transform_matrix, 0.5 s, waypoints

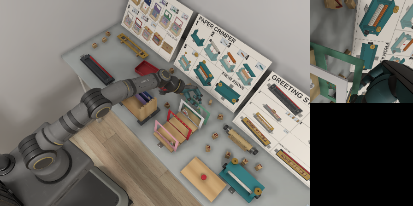R 654 -302 106, -19 -80 -57, 98 -17 -9, 4, tips 13 27 104, 13 52 105, 5 37 62. Base. Camera 55 -513 1079, 42 32 -85, 61 -79 1
matrix: 0.024 0.982 -0.190 0.654 0.578 -0.168 -0.798 -0.302 -0.815 -0.090 -0.572 0.106; gripper: 0.004; thumb: 0.013 0.027 0.104; index: 0.013 0.052 0.105; middle: 0.005 0.037 0.062
base: 0.000 0.000 0.000

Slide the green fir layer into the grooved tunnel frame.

matrix: 0.024 0.982 -0.189 0.655 0.578 -0.168 -0.799 -0.302 -0.816 -0.090 -0.572 0.104; gripper: 0.000; thumb: 0.013 0.031 0.104; index: 0.013 0.047 0.105; middle: 0.005 0.036 0.063
